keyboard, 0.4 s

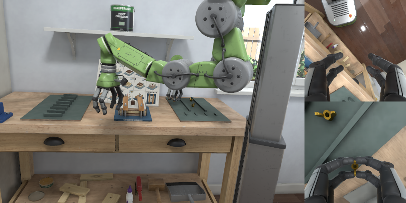R 169 408 1512, 0 100 0, -63 0 -78, 0, tips 19 -8 129, 18 7 130, -18 7 130, -18 -8 130. L -162 299 933, 0 100 1, -56 1 -83, 60, tips 18 38 147, 18 -38 147, -18 -38 146, -18 38 146. Base. Camera 1323, 2 27 96, 100 -6 0

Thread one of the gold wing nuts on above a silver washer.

R> a39 r55 s52
